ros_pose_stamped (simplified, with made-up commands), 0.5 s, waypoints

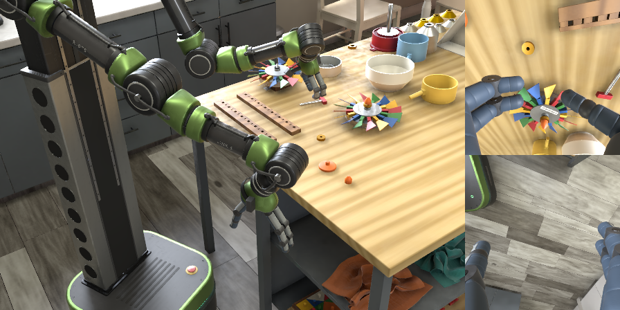R 662 -173 929, -1 0 -100, 100 0 -1, 126, tips 0 -75 146, 12 74 147, -12 74 147. L 496 478 953, 18 11 -98, -76 64 -6, 40, tips 0 29 129, 12 -28 131, -12 -28 131. Base. Camera 1158 -983 1810, -47 68 -56, 84 54 -6
right_pose: {position: {x: 0.6615, y: -0.1727, z: 0.9295}, orientation: {x: -0.707, y: -0.707, z: 0.002, w: 0.002}}
right_gripper: {position: 0.1261}
right_thumb: {thumb_x: 0.0000, thumb_y: -0.0748, thumb_z: 0.1456}
right_index: {index_x: 0.0115, index_y: 0.0736, index_z: 0.1467}
right_middle: {middle_x: -0.0115, middle_y: 0.0736, middle_z: 0.1467}
left_pose: {position: {x: 0.4964, y: 0.4776, z: 0.9527}, orientation: {x: -0.422, y: 0.900, z: 0.014, w: 0.104}}
left_gripper: {position: 0.0397}
left_thumb: {thumb_x: 0.0000, thumb_y: 0.0289, thumb_z: 0.1292}
left_index: {index_x: 0.0115, index_y: -0.0279, index_z: 0.1308}
left_middle: {middle_x: -0.0115, middle_y: -0.0281, middle_z: 0.1306}
base: {forward: 0.0000, left: 0.0000, turn_left: 0.000}

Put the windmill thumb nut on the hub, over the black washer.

right_pose: {position: {x: 0.6609, y: -0.1722, z: 0.9301}, orientation: {x: -0.707, y: -0.707, z: 0.002, w: 0.001}}
left_pose: {position: {x: 0.4953, y: 0.4780, z: 0.9531}, orientation: {x: -0.422, y: 0.900, z: 0.013, w: 0.104}}
left_gripper: {position: 0.0399}
left_thumb: {thumb_x: 0.0000, thumb_y: 0.0285, thumb_z: 0.1287}
left_index: {index_x: 0.0115, index_y: -0.0277, index_z: 0.1307}
left_middle: {middle_x: -0.0115, middle_y: -0.0279, middle_z: 0.1305}
base: {forward: 0.0460, left: -0.0202, turn_left: 0.008}
